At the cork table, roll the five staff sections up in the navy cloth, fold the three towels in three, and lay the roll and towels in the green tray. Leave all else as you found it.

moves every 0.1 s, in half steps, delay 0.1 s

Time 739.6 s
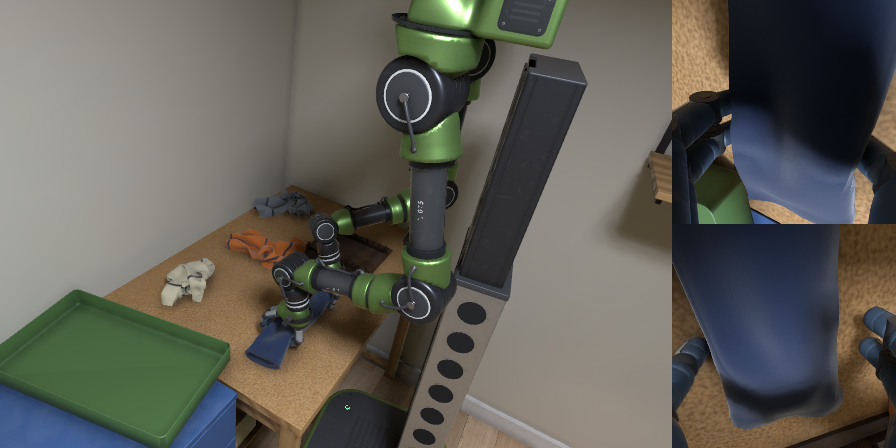C531 R510723512475596515418471549111t500435645i512564647m488563647e588637535 L485724468464591521578542454049t500534646i512468647m488468647e557635417

R540454539494498506500
R543450559492498509500
R541456572489496511500
R537464573486494514500
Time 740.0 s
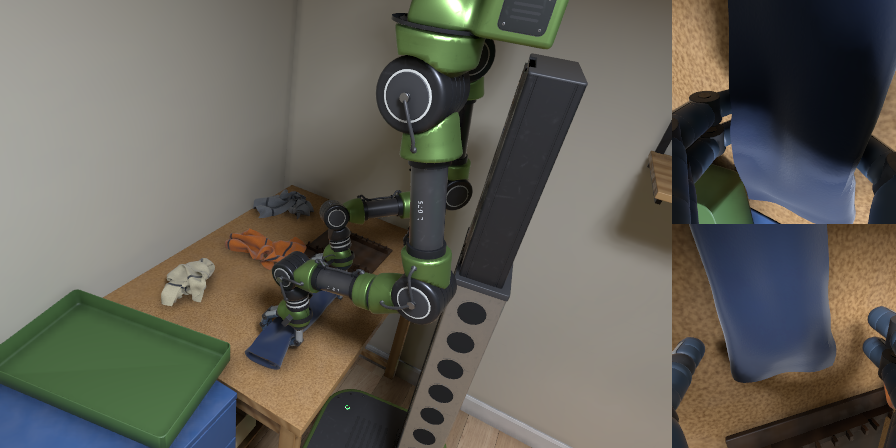C531 R517715519472595511418470549115t500433645i512565647m488565647e598636536 L485724468464591521578542454049t500534646i512468647m488468647e557635417

R530474572482492518500
R524480566480490523500
R520486562477490526500
R517490559477490526500
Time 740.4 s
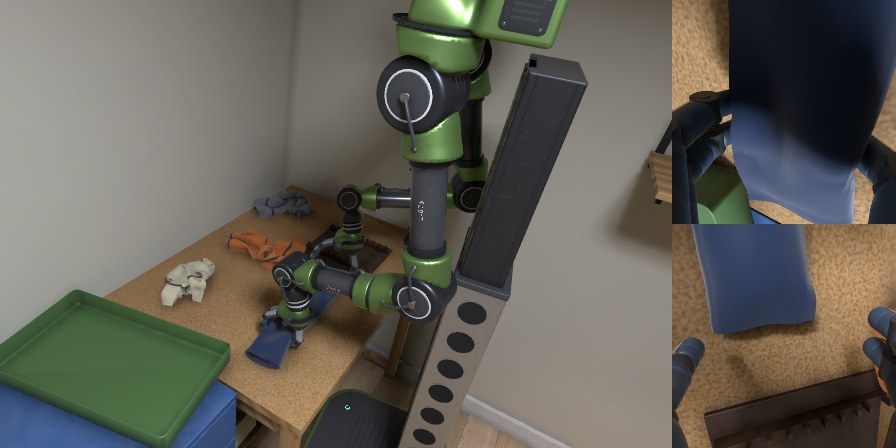C531 R522710532459591496419466549115t500433645i512565647m488565647e612632526 L485724468464591521578542454049t500534646i512468647m488468647e557635417

R516492558477490526500
R514494556477488526500
R514498554476488524500
R514502551476486524500
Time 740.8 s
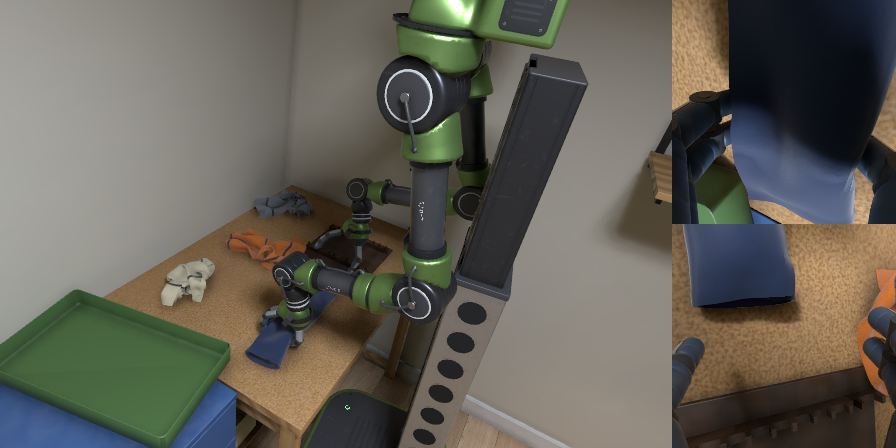C531 R524709541447582480422462549115t500433645i512565647m488565647e607632514 L485724468464591521578542454049t500534646i512468647m488468647e557635417

R516504549476486524500
R516506547475484523500
R516508547475484523500
R514510545475484523500
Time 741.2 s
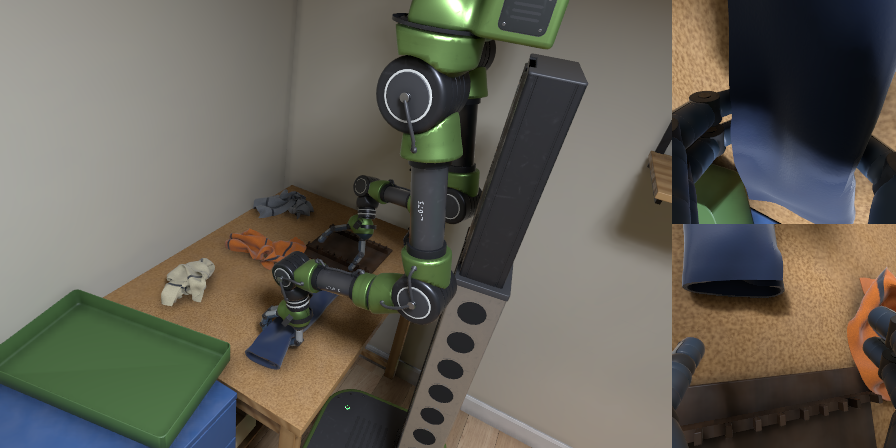C531 R526709548439571465423458548115t500433645i512565647m488565647e598633512 L485724468464591521578542454049t500534646i512468647m488468647e557635417

R514512540476486521500
R511512534479488518500
R509508523485490513500
R507506516492494509500
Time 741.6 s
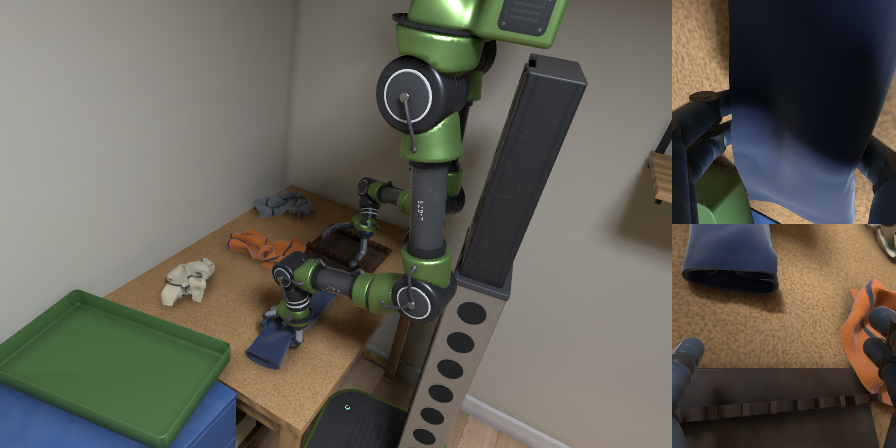C531 R528711555434556450425455548115t500433645i512565647m488565647e586637521 L485724468464591521578542454049t500534646i512468647m488468647e557635417

R504502507496496504500
hold
hold
hold
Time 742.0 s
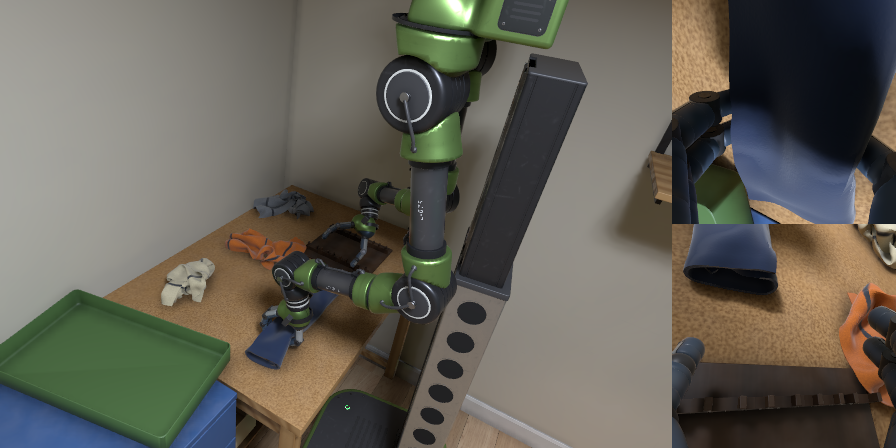C531 R529711556434554447425454548115t500433645i512565647m488565647e585637523 L485724468464591521578542454049t500534646i512468647m488469647e557635417

R500498497503502497500
R499496493506504494500
R497494483510506490500
R494490475515510487500
R491488466521512482500
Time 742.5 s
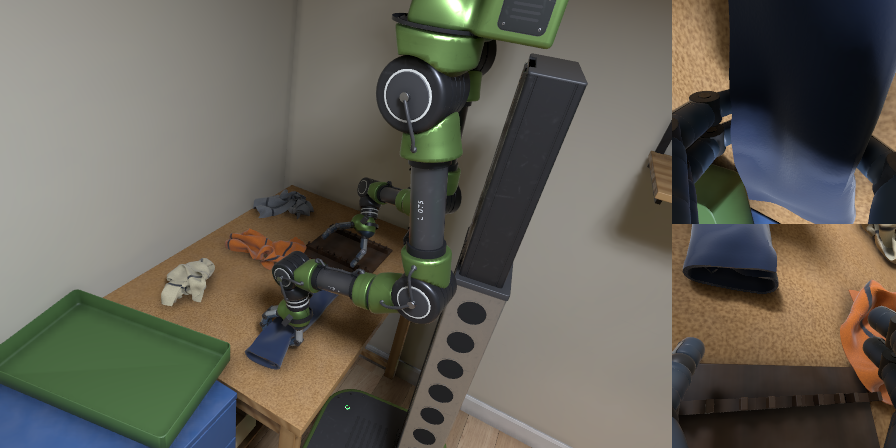C531 R528711555435557450424455548115t500433645i512565647m488565647e586637521 L485724468464591521578542454049t500534646i512468647m488469647e556635417

R490486459524514479500
R487488453525516477500
R486488452527516479500
R486492449527516479500
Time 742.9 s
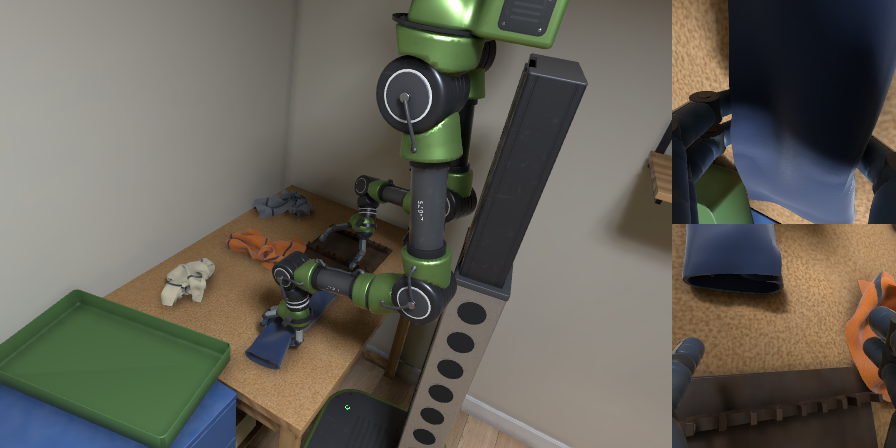C531 R526710549440571464423458548115t500433645i512565647m488565647e595634513 L485724468464591521578542454049t500534646i512468647m488469647e556635417

R484494448525514477500
R481496445525514477500
R480498444525514477500
R477500441525512477500
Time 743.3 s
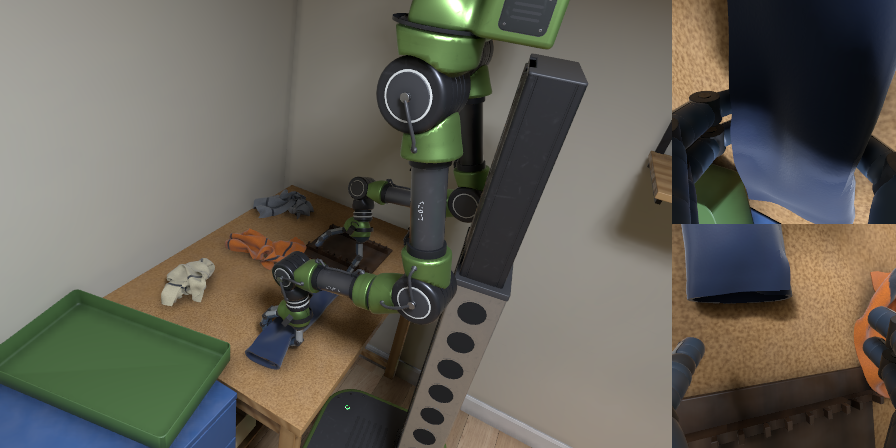C531 R524709541448583481421462548115t500433645i512565647m488565647e608632515 L485724468464591521578542454049t500534646i512468647m488469647e556635417

R476502436524512476500
R474504432525512474500
R471508429523512474500
R467514425520510474500
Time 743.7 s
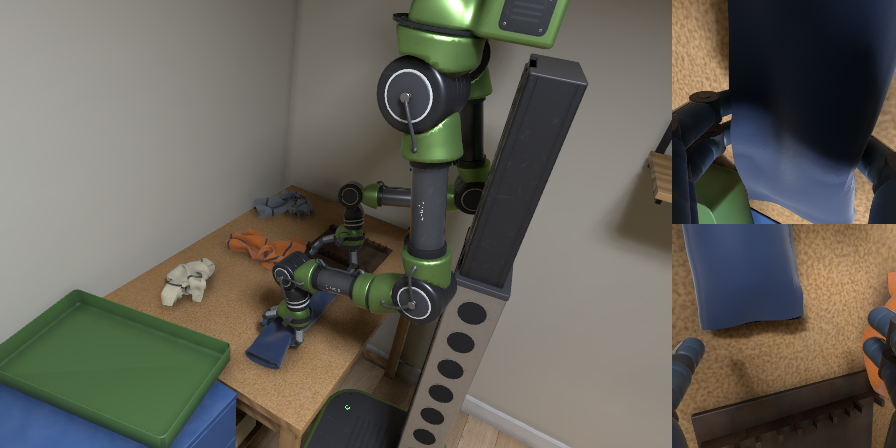C531 R520709530460592498419466548115t500433645i512565647m488565647e611633529 L485724468464591521578542454049t500534646i512468647m488469647e556635417

R461522422514508474500
R460534424508504475500
R463546432504502473500
R471556452498502476500
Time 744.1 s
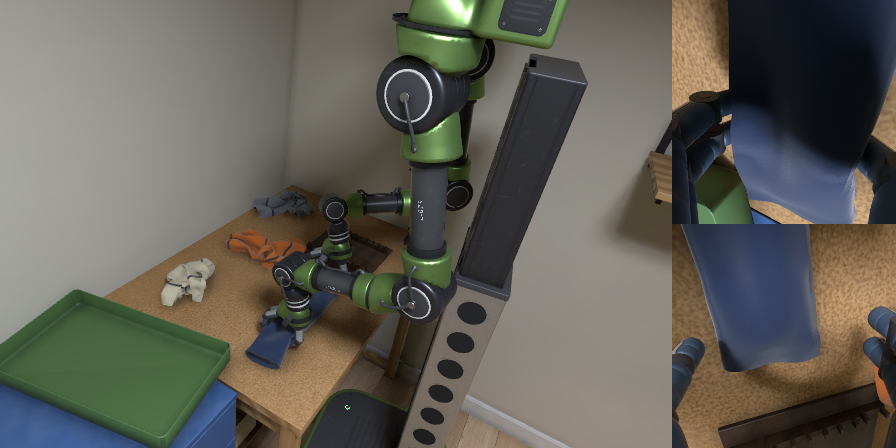C531 R513714516477597510417475549115t500433645i512565647m488565647e592637535 L485724468464591521578542454049t500534646i512468647m488469647e557635417

R483560472493502479500
R494552489490500484500
R500538494493500490500
R501522499496500496500
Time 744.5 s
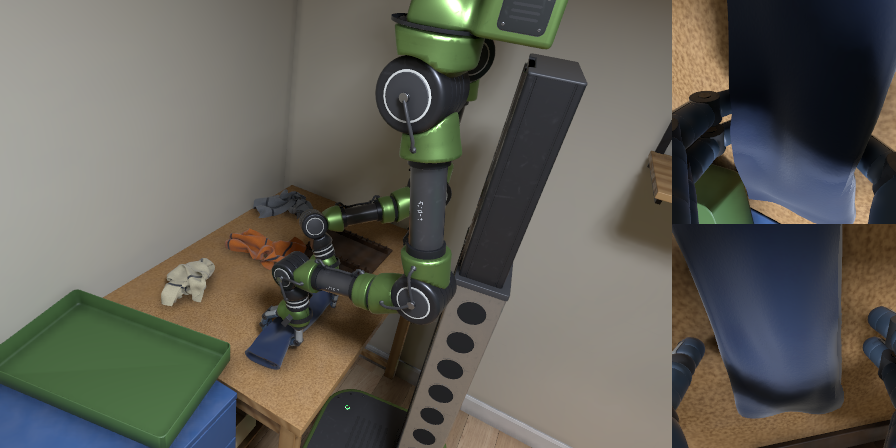C531 R510723511488599508415485551115t500433645i512565647m488565647e582638533 L485724468464591521578542454049t500534646i512468647m488469647e557635417

hold
R503502500
hold
hold
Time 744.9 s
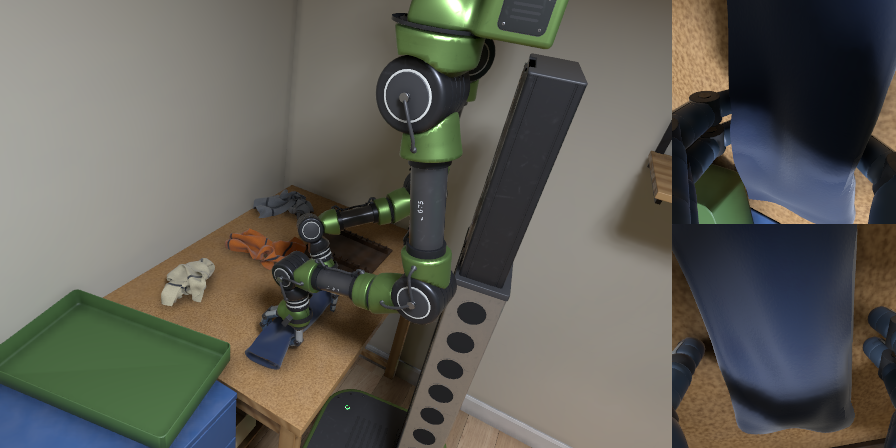C531 R510726511490599506415488551115t500433645i512565647m488565647e580638533 L485724468464591521578542454049t500534646i512468647m488469647e557635417

hold
R504498499501500501500t500509500i500492500m500492500
R504498499501500504500t500503500i500499500m500499500
R507498496503500506500t500507501i500495501m500496501
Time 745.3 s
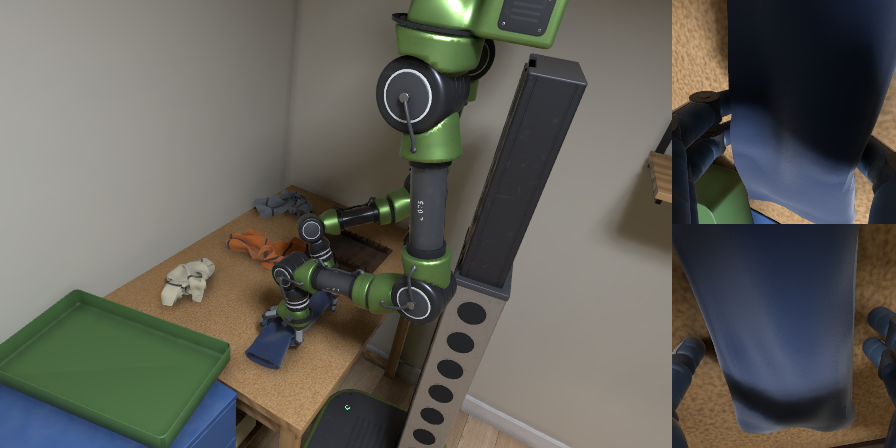C531 R510726511490599506415488551111t500435645i512564647m488563647e580638533 L485724468464591521578542454049t500534646i512468647m488469647e557635417

R507498496503500506500t500505500i500495500m500496500
R508496494504500507500i500496500m500496500
R507496496506500508500t500504499i500496499m500497499
R510496496506500508500t500502500i500496500m500497500
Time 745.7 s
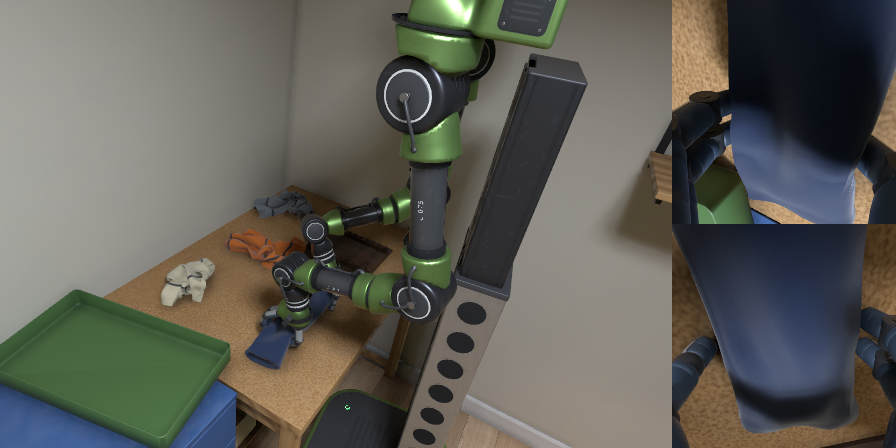C531 R511726511486599508415484551098t500443646i512558647m488558647e582638533 L485724468464591521578542454049t500534646i512468647m488469647e557635417

R510496496506500511500i500499500m500500499
R510496496506500511500t500507501i500495501m500495501
R508496494504500510500t500513501i500492501m500491501
Rt500513500i500490501m500490501
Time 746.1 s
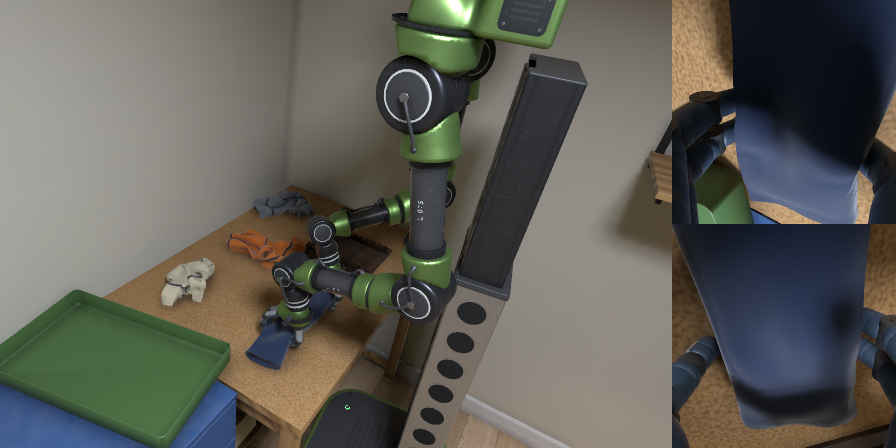C531 R512725510481597512416477550092t500446646i512555647m488556647e586637534 L485724468464591521578542454049t500534646i512468647m488469647e557635417

Ri500493500
R503498500501500501500t500504499i500494499m500494499
Rt500503499i500495499m500495499
Ri500495499
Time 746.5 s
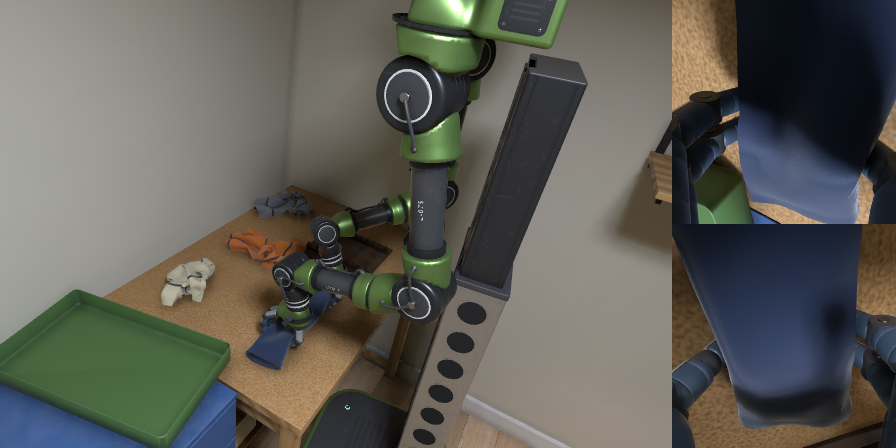C531 R513725510478597513417474550071t500459646i512547647m488547647e588637535 L485724468464591521578542454049t500534646i512468647m488468647e557635417

Rt500502500i500496500m500497500
Rm500497500
hold
hold
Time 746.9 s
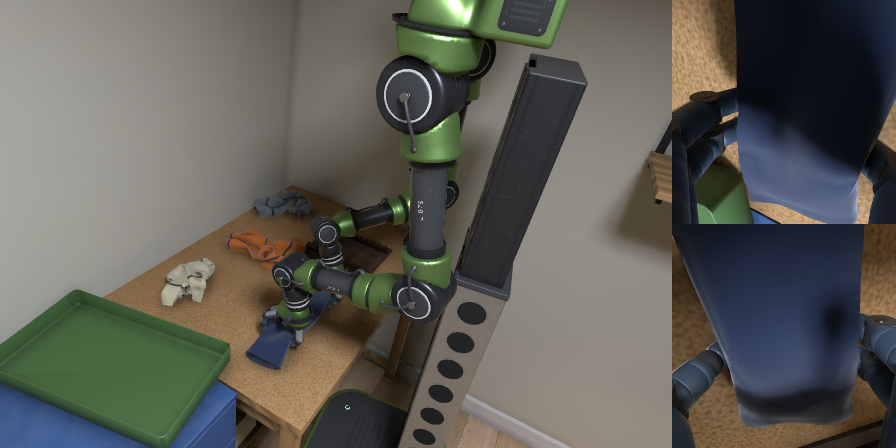C531 R513724510478597513417474550066t500460645i512544647m488544647e588637535 L485724468464591521578542454049t500534646i512468647m488468647e557635417

hold
R506502497503500506500t500499500 L508500494501500501500t500500499i500501500m500501500
R513500493506500508500t500497500i500499500m500501500 L517498489t500504500i500496500m500496500
R518500490506500508500t500493500i500502500m500502500 L525498486t500509500i500490500m500490500
R521498487t500493500i500503500m500503500 L527498484499500499500t500511500i500488500m500488500
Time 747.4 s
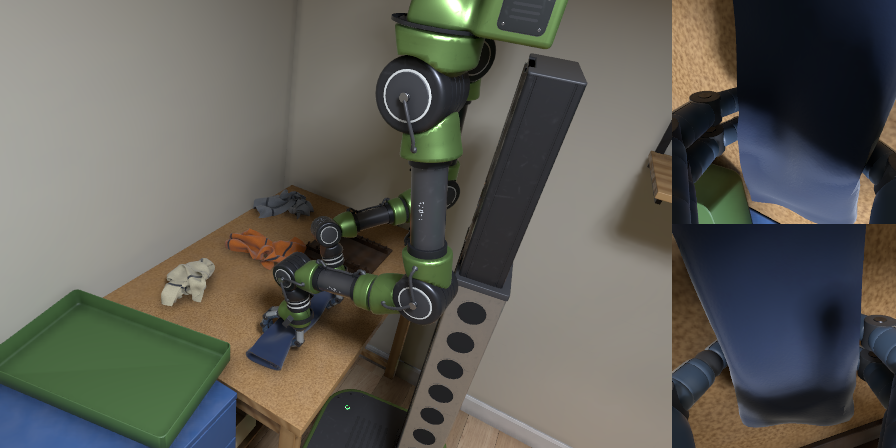C531 R513725509476596515418471549067t500459645i512544647m488544647e590637536 L486725467464591521578542454051t500535645i512467647m488467647e558634416

R520498489i500503500 L525498486497500494500m500490500
R521498490i500502500 L525498486496500493500m500495500
R518500490 L524498487496500493500
R517500489 L525500486496500493500
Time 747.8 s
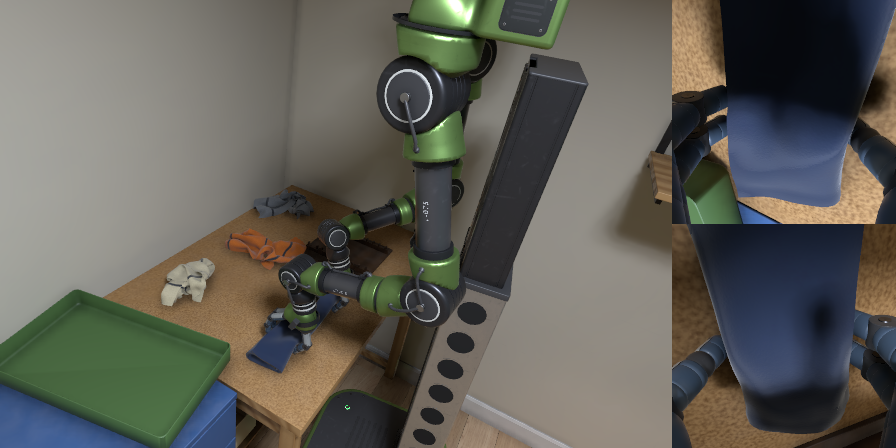C531 R517724507474595516418469549077t500453645i512547647m488547647e592637537 L491724464466592520579540453073t500546645i512456647m488456647e560633414

R517500489 L524500487496500493500
R520500489i500499500 L524500487497500494500
R521500490 L523498489499500496500
R521500490 L521500487499502496500
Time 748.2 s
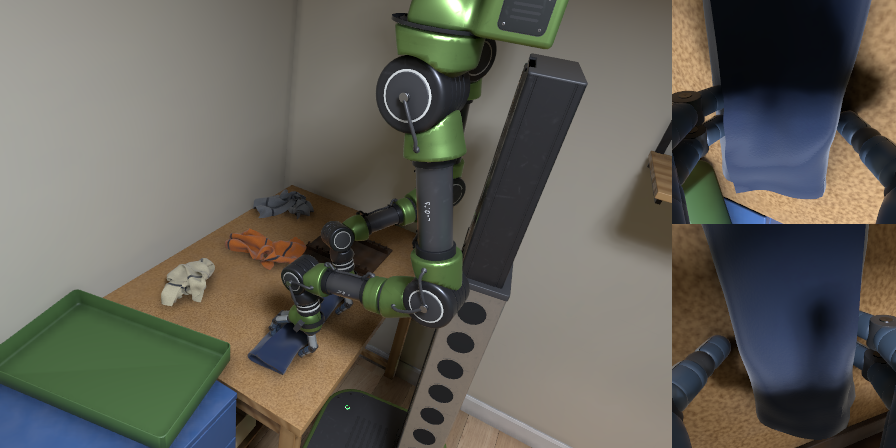C531 R520724505473595516418469549078t500452645i512548647m488547647e594636539 L495724462469593518581535453075t500546645i512454647m488454647e562632413

R520500489499498499500 L520502489m500501499
R517500489 L520502489m500502499
R517500489499500499500 L520502489497500497500
R518500490499500499500 L520502489i500502500m500503500
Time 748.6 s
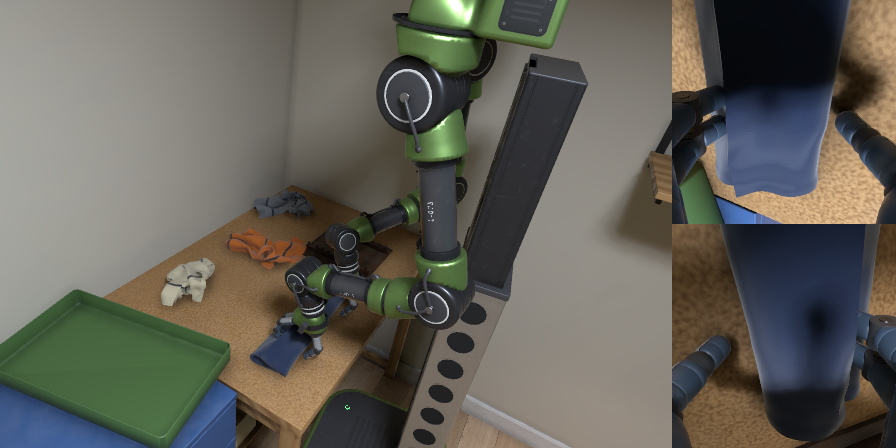C531 R523725504474595516418469548078t500452645i512547647m488547647e595636540 L498724460471594518581534452076t500546645i512453646m488453646e564632412

R518500490497500497500 L520502489i500503500
R518500490 L520504489499500496500m500504500
R518500490497500497500 L520504489497500494500
R518500490 L518502490i500503501m500504501
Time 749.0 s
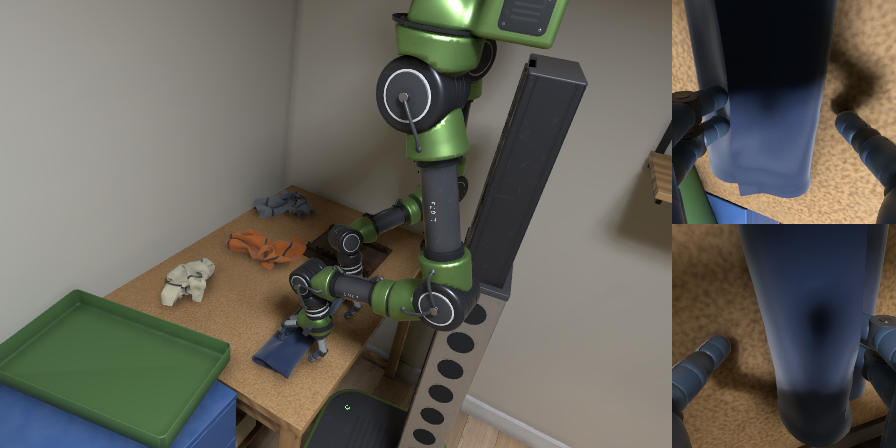C531 R526725502475596515418471549078t500452645i512547647m488547647e596636541 L501724458472594517581533451075t500546645i512454646m488454646e565631410

R513500493500500497500 L513502493i500503501
hold
Li500505500
Rm500499500
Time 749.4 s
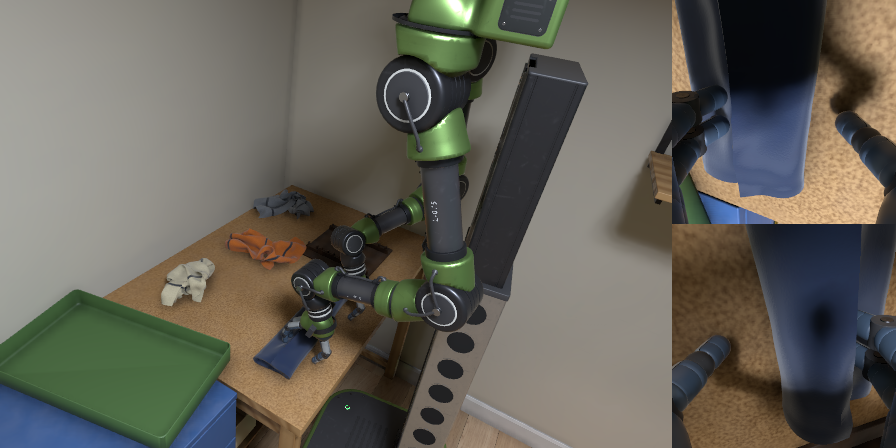C531 R528725501476596514417472549078t500452645i512548647m488548647e596636542 L503724457473595516582531451076t500546645i512453647m488453647e566630409

Ri500498500 Li500506500m500506500
hold
R500498500t500509500i500491500m500491500 L501500499t500491500i500501500m500509500
R499494501t500512500i500488500m500488500 L500496500t500488500i500500501m500513500
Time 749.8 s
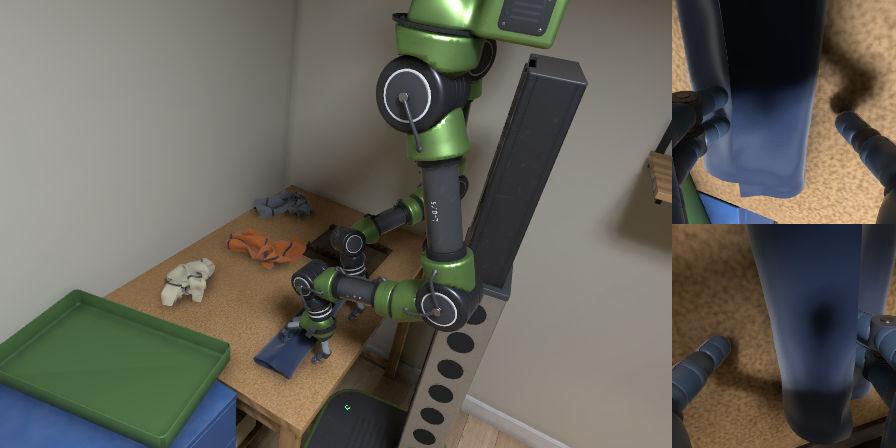C531 R528725501476596515417472549078t500452645i512548647m488548647e596636542 L503724457473595516581532451075t500546645i512454647m488454646e566630409

R494484503500500503500t500512500i500488500m500488500 L496484501t500488500i500499500m500501500
R493470504501500504500t500512500i500488500m500488500 L492470506t500488500m500498500
R497454503501500501500t500511500i500488500m500488500 L493454504499500496500t500499500i500503500m500503500
R506438497499500496500t500505500i500488500m500489500 L500440500494500492500t500496499i500508500m500508500
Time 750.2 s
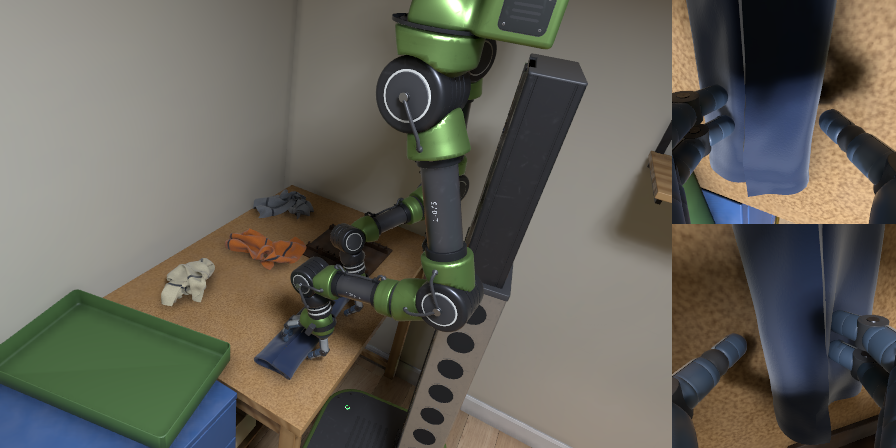C531 R527722501475596515418471549053t500466646i512537647m488536647e597636542 L502722457474595516582531451061t500532645i512453647m488456647e566630409

R506438497496500493500t500504500i500495500m500495500 L503438500493500490500t500495500i500507500m500507500
R497448503496500493500i500495500m500496500 L497450503494500492500t500495500i500512500m500512500
R477464514t500506499i500497499m500497499 L477466514i500512500m500512500
R455476526t500501500i500498500m500498500 L453478527i500512500m500511500
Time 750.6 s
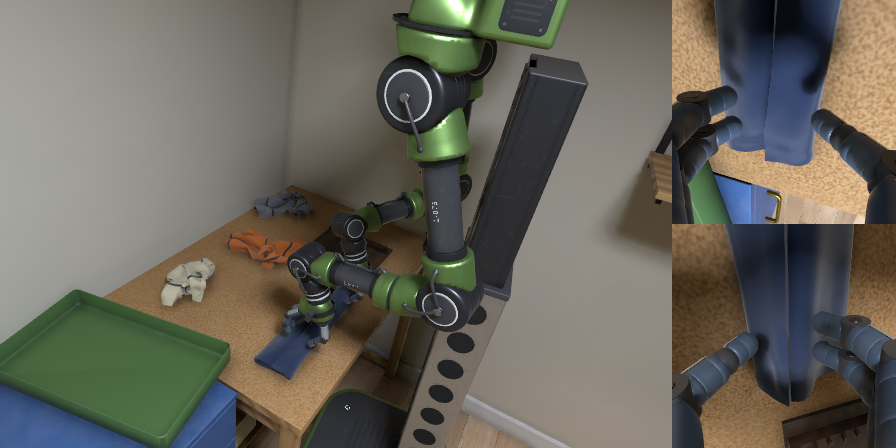C531 R527712501478597513417475549036t500473646i512527647m488527647e599635542 L502711458479597513583525450045t500527645i512463647m488466647e566631410

R437484536i500499500 L437486536i500505500m500505500
R428490541501500501500 L428490541i500506500m500503500
R427496543500500500500 L429496543t500496499i500503499m500503499
R431504541499500496500 L431502541t500491498i500506498m500506498
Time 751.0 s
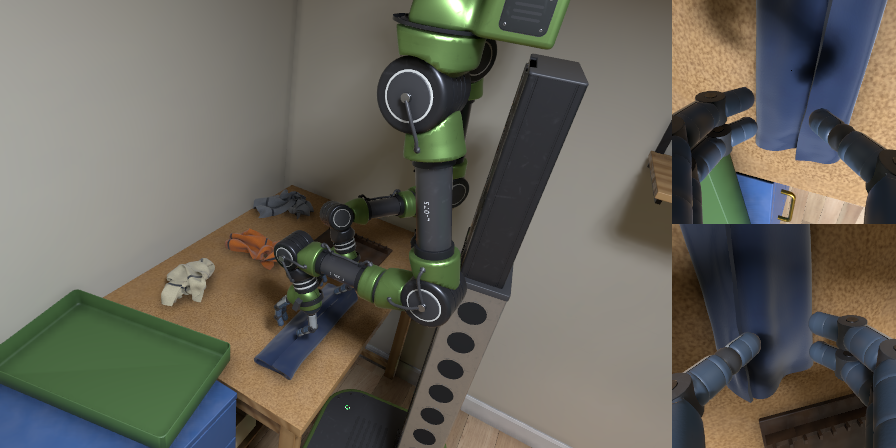C531 R518709506479597512417475549034t500474645i512525647m488525647e595636538 L493709463479597513583525450037t500527645i512472647m488474647e559634416

R435512540496500493500 L435512540t500500501i500502500m500501500
R438520537496500490500 L438518537499500499500t500503501m500498501
R444528534494500489500 L444528534496500493500
R451538530493502487500 L451538530494500489500
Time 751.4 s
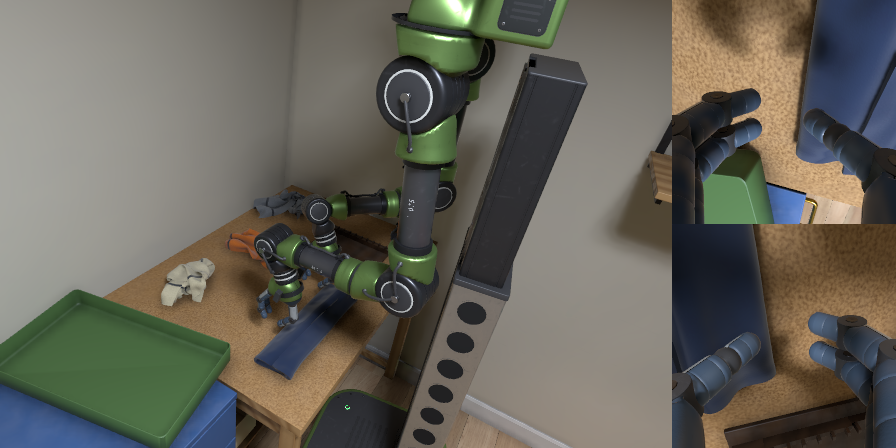C531 R507711513482598510416480550034t500474645i512525647m488525647e585637534 L481711470479597512583524450031t500524645i512475646m488476646e548637424

R463544523491502486500 L463544523491500486500t500501500
R479546513491500486500 L479546513490500484500
R496538504494500489500 L496538504491500486500
R508526497497500492500 L508526497
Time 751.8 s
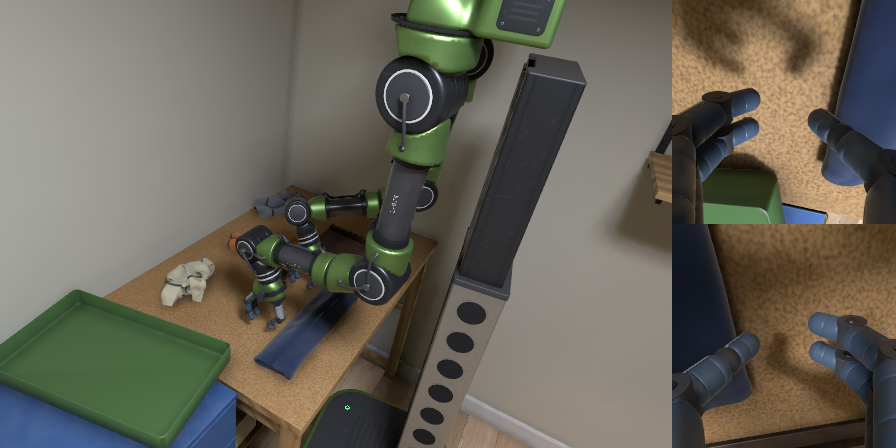C531 R499718517491599505415489551034t500474645i512525647m488525647e572637532 L474718474487599508585515449034t500526645i512475647m488475647e536638432

R513514496499500496500 L513514493497500494500
R510506496
R506502497
hold
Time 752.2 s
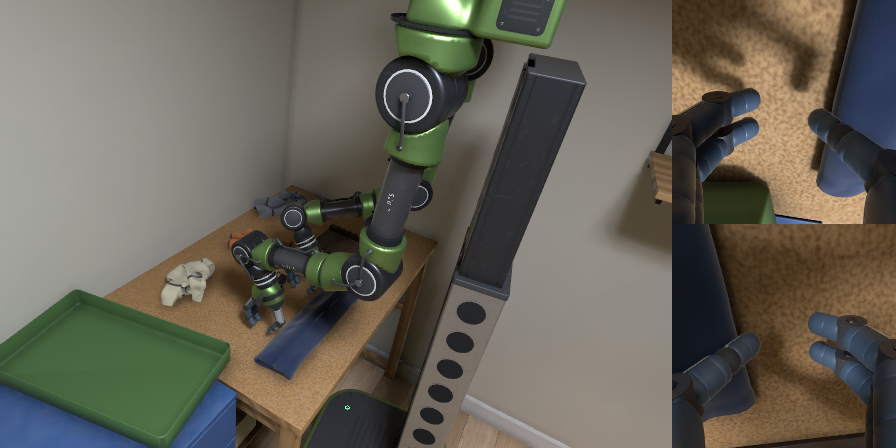C531 R501722517494600504414493551034t500474645i512525647m488525647e570637532 L475722473492600505585510449034t500526645i512475647m488475647e533637434

hold
hold
R503498497 L504498499
R507498496 L508498497
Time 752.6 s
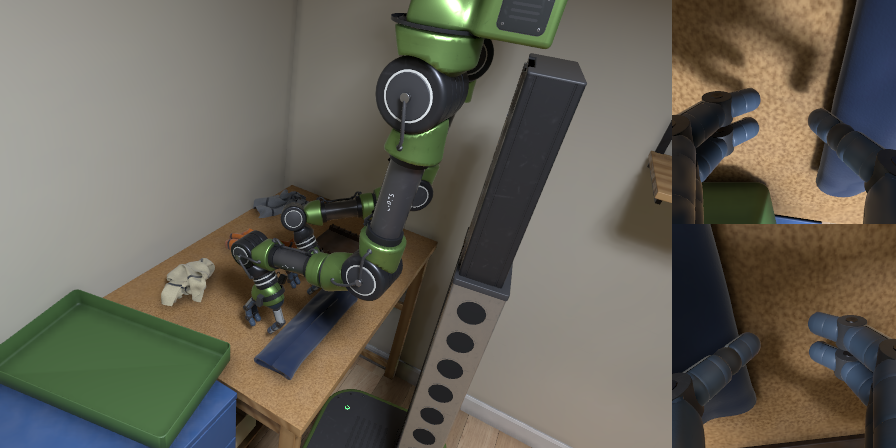C531 R501722517494600504414493551034t500474645i512525647m488525647e570637532 L475722473492600505585510449034t500526645i512475647m488475647e533637434

R511498494499500499500 L514496494501498501500
R517498491 L517496491
R520498489 L520494489501500504500
R524496487499500499500 L523494486
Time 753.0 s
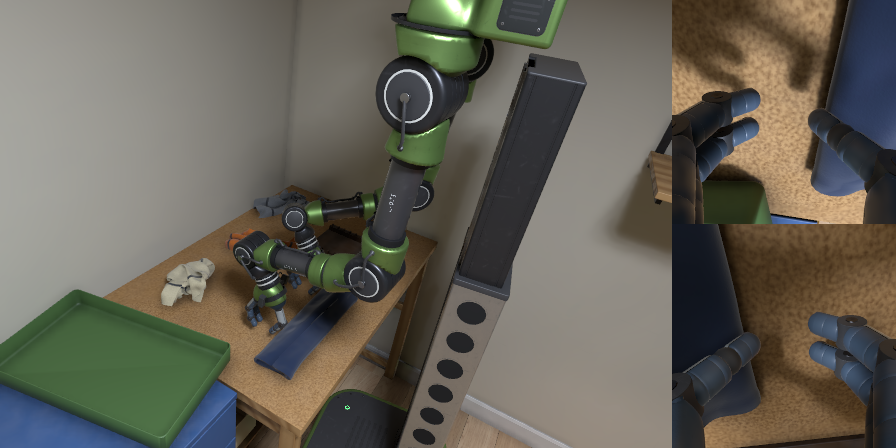C531 R502722516495600503414494551034t500474645i512525647m488525647e571637532 L477721473491599506586510450034t500526645i512475647m488475647e535638433

R525494486 L525494486
R525494486 L527494484501500501500
R525496486 L525496486
R527498487 L527498484
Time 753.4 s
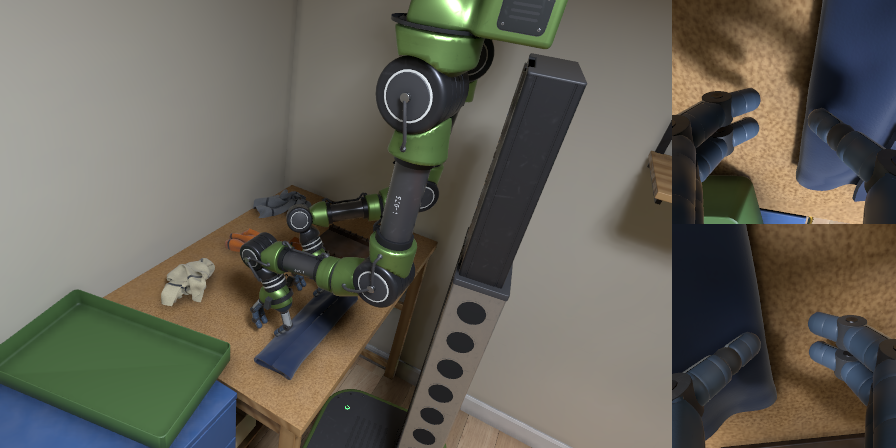C531 R506721514495600503414495551034t500474645i512525647m488525647e575637532 L481721470490599506585512449034t500526645i512475647m488475647e539638430

R525498486 L525498486
R525500486499500499500 L527500484
R527500484 L525500486
R527500484 L528500486499500499500
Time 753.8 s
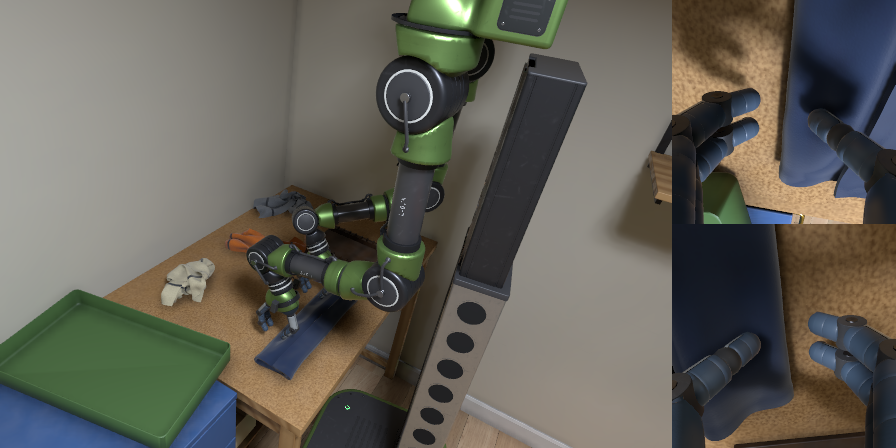C531 R510721511496600503414495551034t500474645i512525647m488525647e578638532 L485720468490599507585512449034t500526645i512475647m488475647e544637427

R527500484499500499500 L528500486
R528500486 L527500484
R527500484t500499500 L527502484t500503501
R525500486 L527502484499500499500
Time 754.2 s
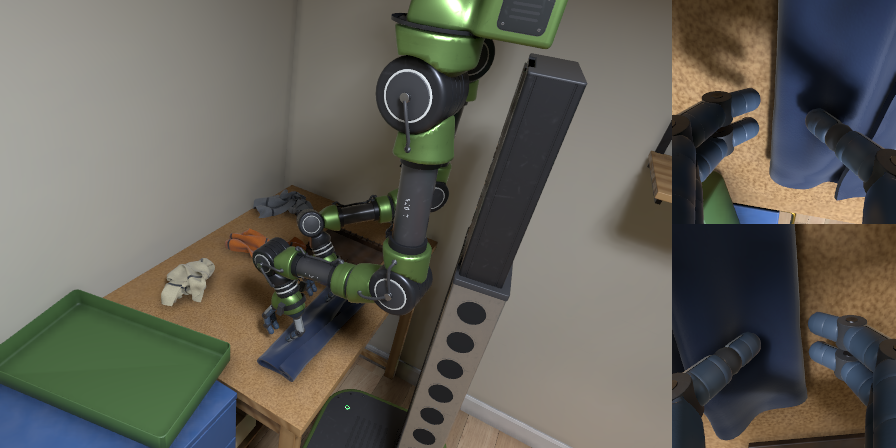C531 R514721509497600502414496551033t500475645i512525647m488525647e581638533 L489720466490599506585512449032t500524645i512475647m488475647e547637424

R525500486 L527502484
R525500486 L528504483500500497500t500507502
R525500486t500498500 L527504484
R521500487 L521500487499500499500t500501500
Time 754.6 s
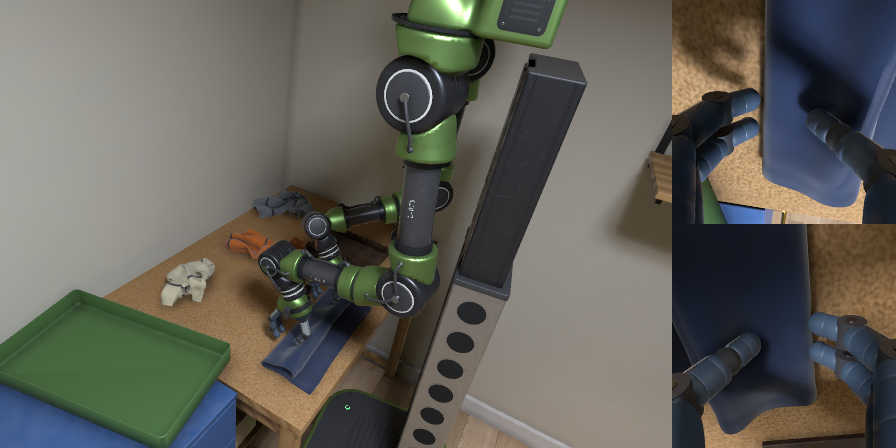C531 R518721506497600502414496551034t500474645i512525647m488525647e585638534 L493721463491599505586510449034t500526646i512475647m488475647e550636422

R518500490 L517500491499500499500
R513500493t500499501 L511500494
hold
hold
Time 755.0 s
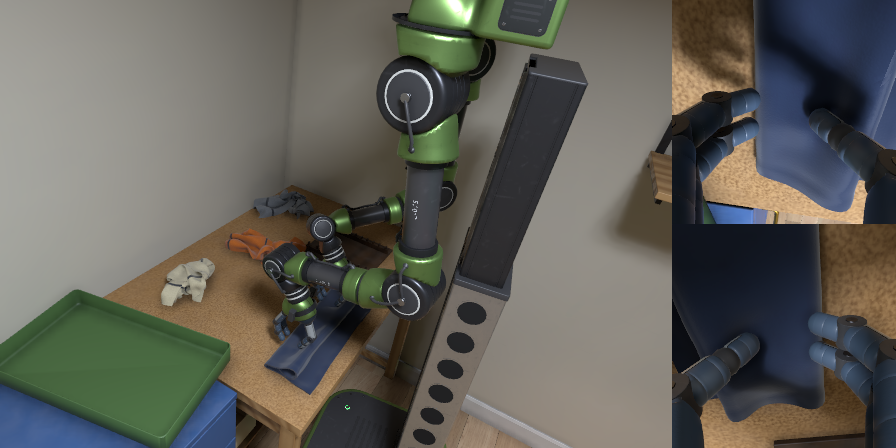C531 R522721504497600502414496551035t500473646i512525647m488525647e587637534 L496721461492600505586509449035t500527646i512475647m488475647e553636420

hold
hold
Lt500499500
Rt500497500i500502500m500502500 Lt500502500i500497500m500498500
R501496499t500488499i500511500m500510500 L504496499501500501500t500512500i500489500m500489500
